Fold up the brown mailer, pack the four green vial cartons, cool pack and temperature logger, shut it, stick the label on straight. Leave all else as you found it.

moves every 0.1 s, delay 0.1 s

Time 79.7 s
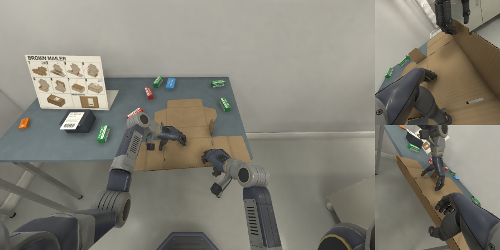C550 R524654324491599513445484582046t515517625i521577625m504577625r488578622l473580609e549629223 L482667356502600502404503471096t515512622i521394624m505393625r487393622l472396602e447623276 E500550

hold
Lm502512503
hold
Lm501512502
hold
hold
hold
hold
hold
hold
hold
Lm501512502
Lm501513502
hold
hold
hold
Lm502513502
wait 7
Lt499495501
hold
hold
hold
hold
hold
Lt500495501
hold
Lm502514501
hold
hold
R519503504501495500500 Lm501513502
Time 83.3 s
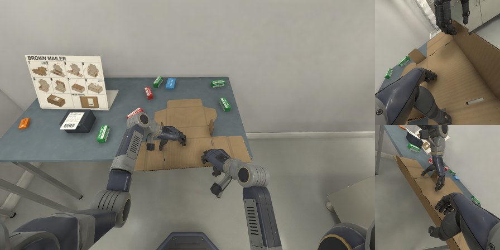C550 R524654324491599513445484582046t515517625i521577625m504577625r488578622l473580609e549629223 L482667356502600502404503472096t515512622i521394624m504394625r487393622l472396602e447623276 E500550

R539506508501491500500 Lm501512502
R547507510501489501500
R543506511501490501500
R527497520500494501500 Lm501511503
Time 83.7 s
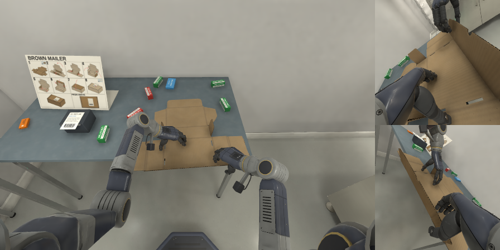C550 R542657328488598514434482572046t515517625i521577625m504577625r488578622l473580609e550631233 L482667356502600502404503472096t515512622i521394624m504395625r487393622l472396602e447623276 E500550

R510488529
R496486533
R487488532
R478489524 Lm501510502
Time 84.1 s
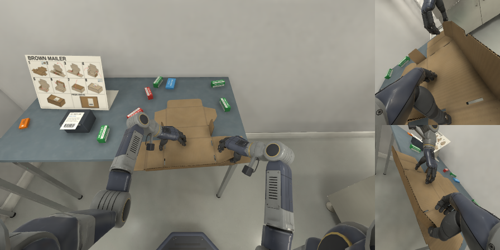C550 R542653340487598513432482571048t515515625i521577625m504577625r488578622l473580609e557632244 L482666356503600502404503472096t515511622i521394624m504395625r487393622l472396602e447623276 E500550

R471489514 Lm501509502
R467491501 Lm500509502
R466494489t500503499
R468500480t501503499 Lm500508502
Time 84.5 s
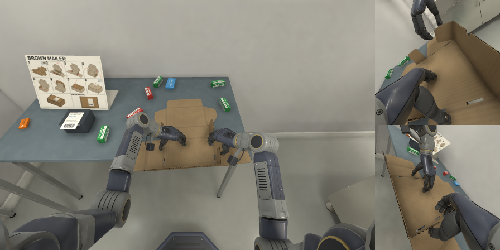C550 R530649344487598513432482571048t514515625i521577625m504577625r488578622l473580609e559632250 L482666356503600502404503472096t515511622i521394624m504395625r487393622l472396602e447623276 E500550

R473505475
R479511474t502502500
R484515476t502502500 Lm501507502
R490515481 Lt501496501
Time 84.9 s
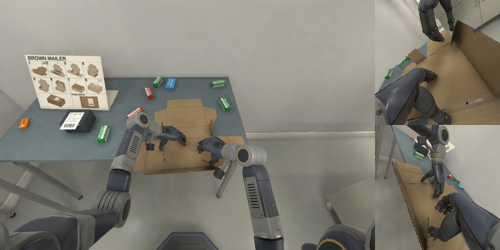C550 R520652333487598513432482571045t514517624i521577625m504577625r488578622l473580609e556632240 L482666356502600502404503472096t515511622i521394624m504395626r487393622l472396602e447623276 E500550

R494514486t502500500
R497510491
R500503497t502498501
R504486505t503498501 Lm500506502
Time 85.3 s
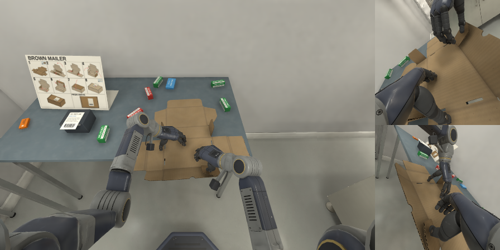C550 R518656328487598513432482571044t515519624i521577625m504577625r488578622l473580609e554631232 L482666356502600502404503472096t515511622i521394624m504395626r487393622l472396602e447623276 E500550

R508469512
R514460509t501498500 Lt501496501
R518461503t500499500
R512476500t499500500
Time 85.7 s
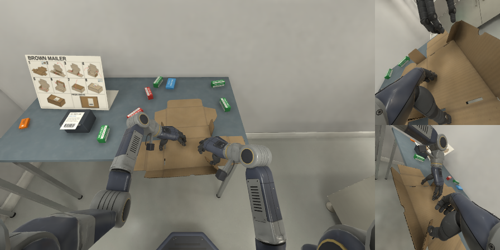C550 R523641331487598513432482571046t517516625i521577625m504577625r488578622l473580609e556632241 L482666356502600502404503473096t515511622i521394624m504395626r487393622l472396602e447623276 E500550

R504492500
Rt499500500 Lm500505501
Rt499500500 Lt502496501
hold
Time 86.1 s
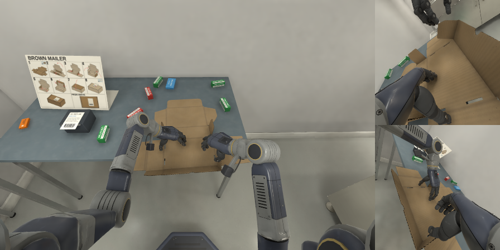C550 R524639332487598513433482572046t516517625i521577625m504577625r488578622l473580609e556632243 L482666356502600502404503473096t515511622i521394624m504395625r487393622l472396602e447623276 E500550

hold
hold
R499500501 Lm500505502
Lm500504502
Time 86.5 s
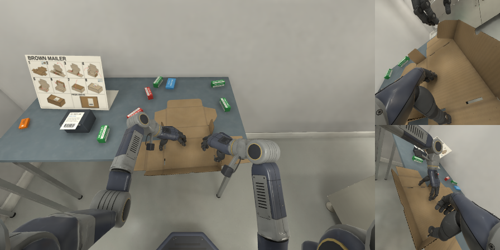C550 R524639332487598513432482571046t515517625i521577625m504577625r488578622l473580609e556632243 L482666356502600502404503473096t515511622i521394624m504394625r487393622l472396602e447623276 E500550

R500500500
hold
hold
Lt502497501
hold
Lm500504502
hold
Lm500503502
hold
hold
hold
hold
Lm500502501
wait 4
